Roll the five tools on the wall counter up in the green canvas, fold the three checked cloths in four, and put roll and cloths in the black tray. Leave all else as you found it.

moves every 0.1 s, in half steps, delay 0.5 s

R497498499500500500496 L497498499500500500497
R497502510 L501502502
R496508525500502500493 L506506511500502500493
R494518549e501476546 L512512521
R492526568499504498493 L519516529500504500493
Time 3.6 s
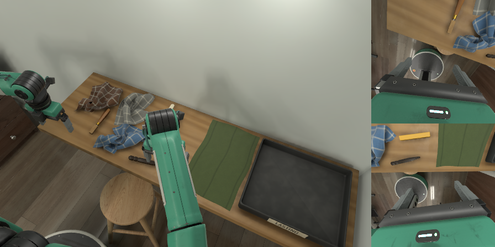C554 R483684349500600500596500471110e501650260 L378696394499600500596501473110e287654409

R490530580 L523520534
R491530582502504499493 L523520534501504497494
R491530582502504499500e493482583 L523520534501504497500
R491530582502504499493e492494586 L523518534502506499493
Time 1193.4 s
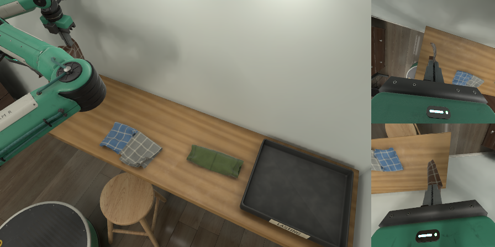C554 R366661429509596525406500534002e436607359 L379664476504599509594500466002e287632461

R497498497502498499500
R497496497499492498500 L499498498
R499496498498486494500
R499496498496480489500 L499500498500498500500
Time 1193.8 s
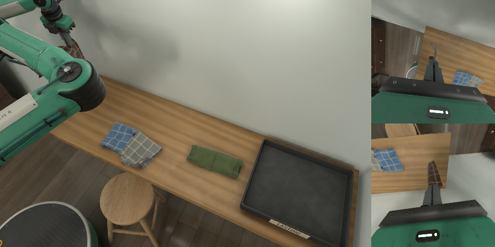C554 R366661429509596525406500534002e436607359 L379664476504599509594500466002e287632461

R499496496495474487500 L499500498498498501500
R497494497493470486500 L499500498498498501500
R499496498493470486500 L499498498498498501500
R499496498493470486500 L499498498498498501500
R499496498493470486500 L497498499498498501500
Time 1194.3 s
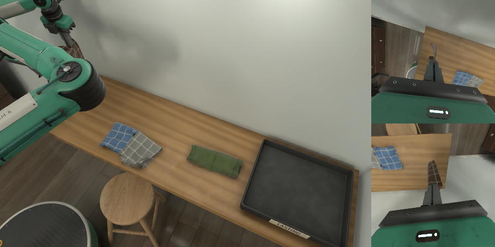C554 R366661429510596525404503527002e435606360 L379664477504599509594500467002e287632461

R499496498493470487500 L499498498498498501500
R499498498492470488500
R499498496490470489500 L499498498500498500500
R497500497488470489500
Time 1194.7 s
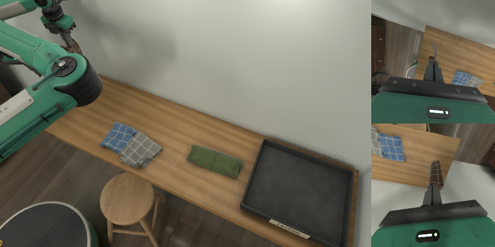C554 R366660429515596524401513509002e434605361 L380665477503600508595500468002e288632460

R497500497486470490500e489494510
R499500498486472490500
R499498498486472490500
R499500498486470490500
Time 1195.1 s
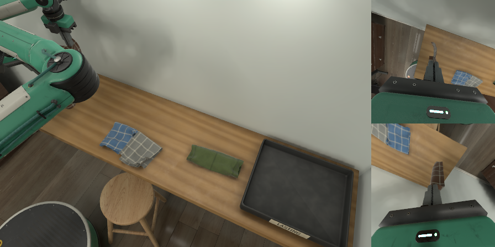C554 R366660429519596522403522486002e432603363 L380665477502600507595500469002e288632460

R499500498486470490500 L499498496
R500500500487472492500
R500500500487474492500
R499500498489478493500
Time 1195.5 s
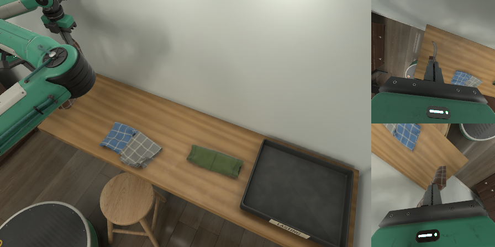C554 R366660429521596517411526464002e430601365 L380665477502600507595500470002e288632460

R499500498492482494500
R501500497494488496500
hold
R499498498500498500500
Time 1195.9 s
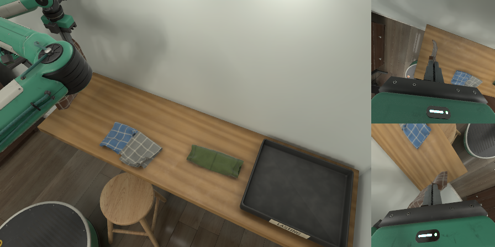C554 R366661429525596512422527443002e427600367 L380665477502600507595500470002e288632460

hold
hold
hold
hold
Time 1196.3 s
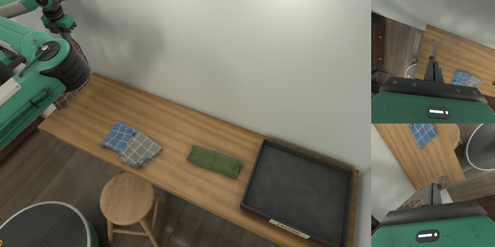C554 R366661429528596509433526431002e425600368 L380665477502600507595500470002e288632460

hold
R485504501 L485506501
R472512505 L472516505498500501500e479504507
R467522507 L467528507e473514507
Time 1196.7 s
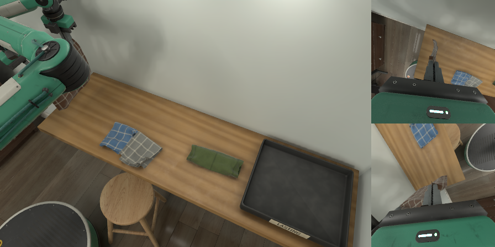C554 R366661429527596509433526431002e426600368 L380665477502600507595500470002e288632460

R473530507 L472538505496500501500e478522504
R494540500 L495548498496500501500
R518546491 L518548491496500501500
R539542484500500500500 L540544486496500501500
R547534482 L547536483
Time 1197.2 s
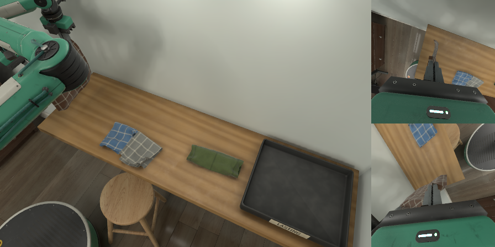C554 R364662430527596509433526431002e424601370 L377667477502600506595500470002e285633461

R547530483 L547532483498500501500
R545532484 L545532484
R545534484 L545536484498500501500
R543536485 L543536485
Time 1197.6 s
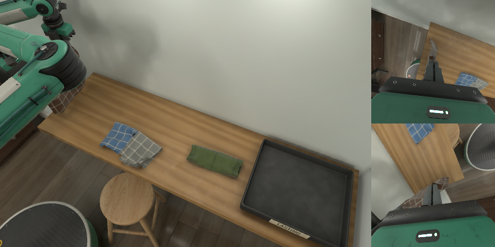C554 R362670431528596509433526431002e423605372 L375676478502600503595500470002e284638461

R543538485e524514477 L543538485
R542538485e522514478 L543538485500500500500
R543538485e525520474 L542538485
R541538484 L540538486
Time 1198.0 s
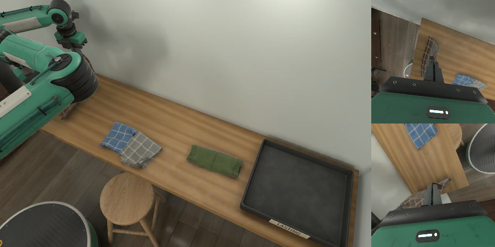C554 R372678428527596509433526431002e430609367 L385684475501600501595500470002e294641457

R543540483 L538538487
R540538486 L538538487
R540538486 L537536489
R540538486 L535536490
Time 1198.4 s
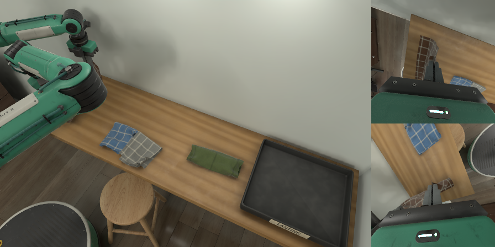C554 R382687425527596509433526431002e437613360 L396693472500600500595500470002e306644450

R536536487 L532532489
R532532489 L528528488
R523524492 L518520491
R515514495 L509514495
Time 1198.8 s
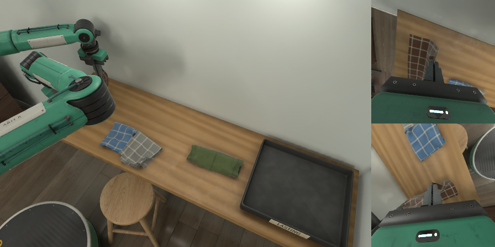C554 R391696422527596509433526431002e442618354 L404702469500600500595500470002e315646443

R503506497 L503506497
hold
hold
hold
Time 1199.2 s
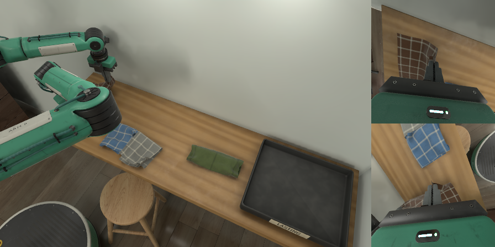C554 R398703420527596509433526431002e444621350 L411708468500600500595500470002e322646437

hold
hold
L494496500
R496496501
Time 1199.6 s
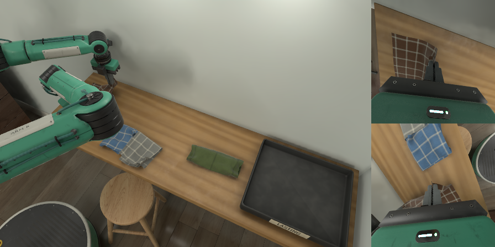C554 R401705420527596509433526431002e445622349 L413711467500600500595500470002e325647434

L494496500
R496498499
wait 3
R489496504501506497500 L490498501
R479496507501514497500 L485498505500502500500
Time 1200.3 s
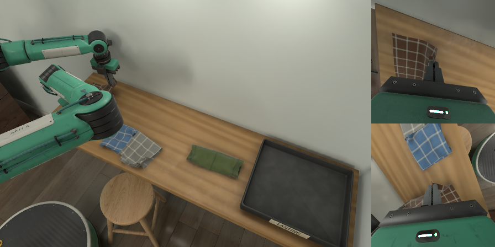C554 R401705420527596509433526431002e445622349 L412710468500600500595500469002e325647435

R467496514503522497500 L479500512
R461496516505530496500 L475500513499504498500
R460496518505532496500 L473502514499504498500
R459496516505532496500 L473504514500504500500
R461500516507534495500 L474504511500504500500e486500514
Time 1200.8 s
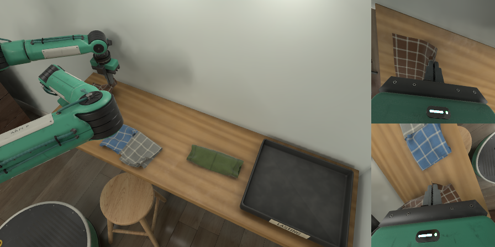C554 R399705420528595509431527433002e443622352 L412710468500600501595501469002e324647436

R462504513508534493500e462512543 L474506509500506500500
R463510515508532493500e461514541 L474510509500506500500
R462514513508530493500e461518539 L474514509500506500500
R464520513508532493500e460524537 L475516509500506500500
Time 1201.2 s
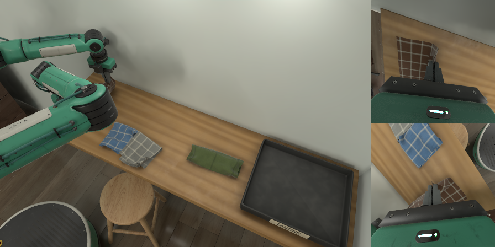C554 R392704424532595505419530450002e437624360 L407711471500600500594500467002e319649440

R466524512508532493500e459526535 L475518509500506500500
R467524514508532493500 L477518508500506500500
R466526512508532493500 L477520508500508500500
R466530512510530492500 L481524507500508500500
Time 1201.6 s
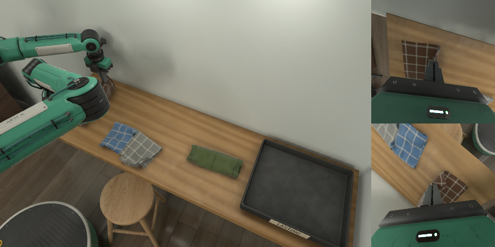C554 R385706427536593502412535469002e432626366 L403713473500600500593500464002e315649443

R468534511510530492500 L481526507500508500500
R470536512510528492500 L481526507500508500500
R474534509508524493500 L485522505500508500500
R480526505507518495500 L489516504
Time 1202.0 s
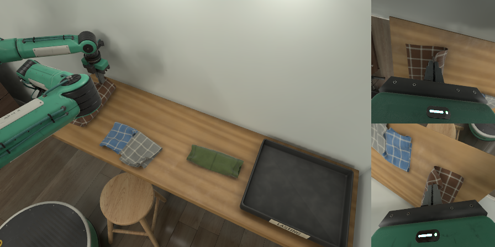C554 R378711430541591498409541493002e423631374 L398717476500600500592500460002e310652445

R486518503506512498500 L492512501502504499500
R494508500504506499500
hold
hold
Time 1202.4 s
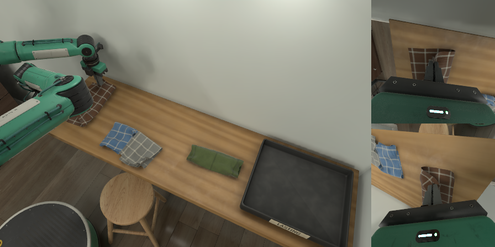C554 R371719433546589494413546518002e412639380 L394723478500600500589500454002e307655446

hold
hold
hold
R502498499 L501498497
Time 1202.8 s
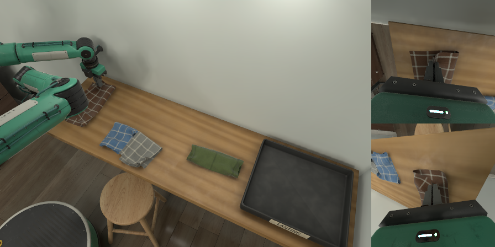C554 R368722434547588493416547526002e410642381 L393726478500600500587500452002e306656446

hold
R501498497 L501498496
L499498496500500500500
hold
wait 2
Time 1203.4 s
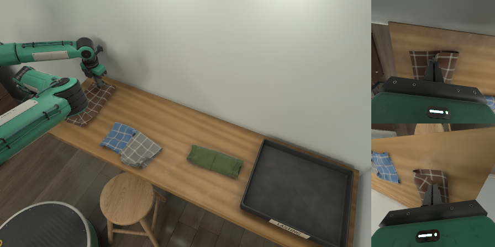C554 R369722434547588493416547526002e410642381 L393726479500600500588500452002e306656446

R497504497496498501500 L496500495
R494508494494496500500 L492504494
R488514491492492501500 L485510495
R485516493490488501500 L483512495
R485516493488488502500 L483512495
R487514492490490501500 L485510495
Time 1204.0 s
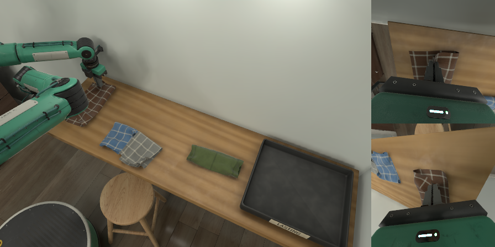C554 R369722434547588493415547525002e410642381 L393726478500600500588500452002e306656446

R491512493494494502500 L490508495
R494508494496496501500 L492504496
hold
R499500496498498501500 L497498497
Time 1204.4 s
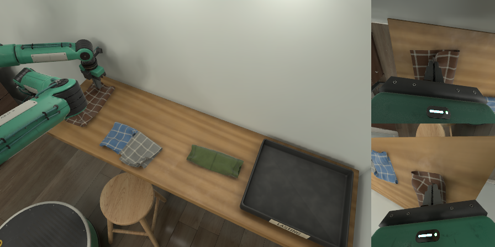C554 R367725433547588491414548518002e408643382 L391728478500600500588500452002e304658447

R499498498
hold
hold
R499496498497496499500
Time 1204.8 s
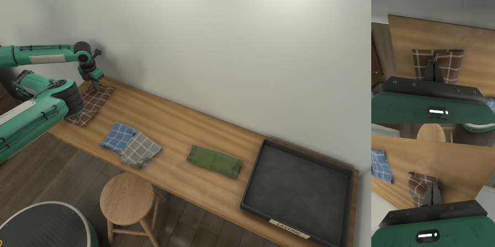C554 R365728432546588488413547511002e406645383 L389730477500600500588500452002e302660447

R499494498494490500500
R499492498488484502500
R499490496484480503500
R499490496482476504500
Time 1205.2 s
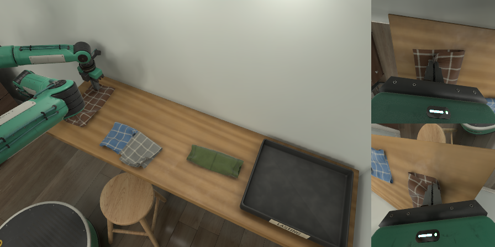C554 R365728432546588488412547509002e406645383 L389730477500600500588500452002e301660448

R497488497482476504500
R497488497482476502500
R499488496482476502500
R499490498484478502500
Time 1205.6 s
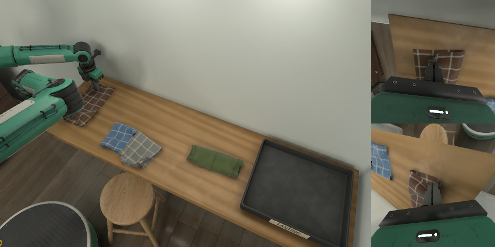C554 R365727432547587486412547499002e405644383 L389730477500600500588500452002e301660448

R499490498484478503500
R499490496484480503500
R501490496486482503500
R499494498490486501500
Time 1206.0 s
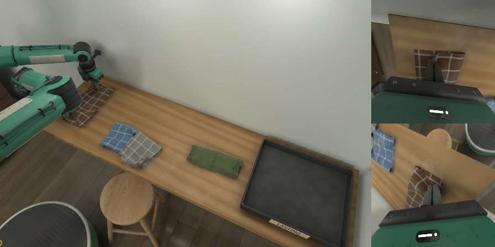C554 R364725432547586483413543478002e404643384 L389730477500600500588500452002e301660448

R499494498492490501500
hold
R499498496500498500500
hold
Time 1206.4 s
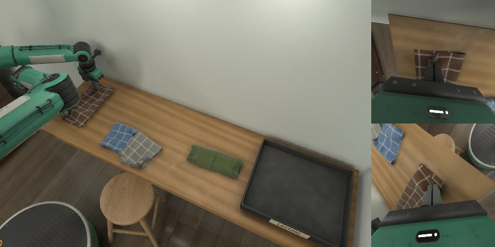C554 R364723432548585480417538460002e403641385 L389730477500600500588500452002e301660448

hold
R503500497
R508500497500500500513 L497498499500500500516
R508500497 L492498501
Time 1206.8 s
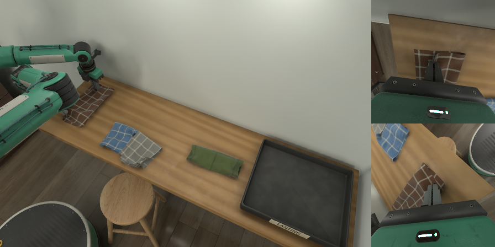C554 R364723432549585479419535453002e402640386 L389730477500600500588500452002e301660448

R504500499500500500515 L486498503500500500530
R499498498 L485496505
R497496499 L485494505
R492486501 L490486501
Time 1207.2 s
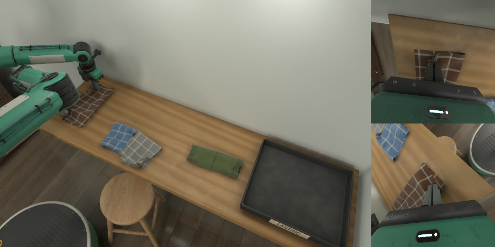C554 R365723432549585480419536453006e402640386 L389730477500600500588500452002e301660448

R486476503500500500504 L495476498500500500504
R484470503 L497470499
R484468503503500501500 L496470499500502500500
R489466504508506506500 L496466499500510500500e501480508
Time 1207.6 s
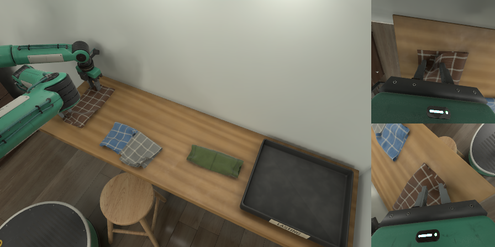C554 R365723432549585480419535453030e403640386 L386730479500600500588500452036e298660449

R492462503516512509500 L496462499500520500500
R498460501521516512500 L497460499502526499500
R496462499521516512503 L497462497500524500500
R497476499513510508500 L497474497501516502500
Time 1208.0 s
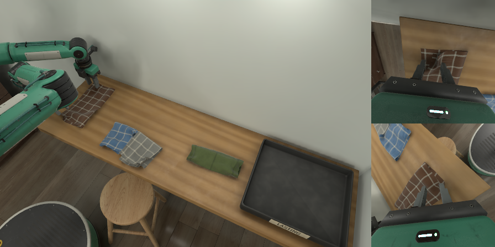C554 R363719433549585480419535453034e401638386 L385726479500600500588500452040e297659450

hold
hold
hold
L499498498
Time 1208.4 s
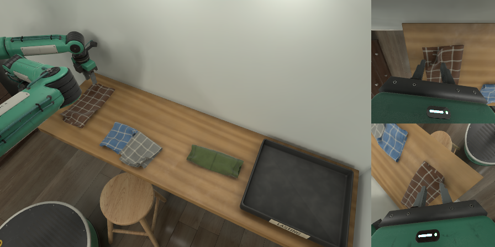C554 R361711434542590486413535464036e406634385 L385718479501600500580500440040e295655453

hold
hold
L509508497500492500500
L516516498500486500500
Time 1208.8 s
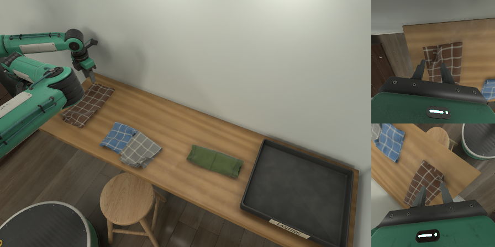C554 R361709434539591488412534468037e409633383 L384716479500600500577500436040e295653453

L514512497e524494490
L505502496e513480500
L499496498502500499492e506474504
L506508498499492498500e518486496
L516526498499478498500
R501498497 L520538497500476500500
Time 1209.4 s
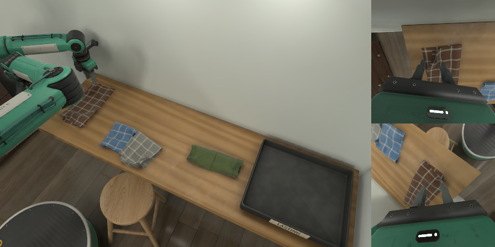C554 R361709434539591488412534468037e409633383 L387719479500600500580500441040e298653452

L514536497
L504528499500496500500
L499524498e517506488
L499516498e516498492
